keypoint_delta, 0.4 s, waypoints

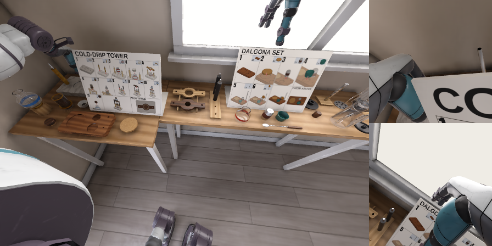R 294 172 489, -1 100 0, 1 0 100, 119, tips 21 -14 152, 30 130 154, 6 130 155. L -595 422 634, 0 100 -1, 44 -1 -90, 6, tips 21 -39 153, 24 -75 154, 9 -55 81. Base. Camera 554, 0 83 55, 100 0 0

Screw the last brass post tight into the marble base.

R500500500t500500500m500500500 L499499500487500506516500499t503478493i504520493m500499497 B500500500
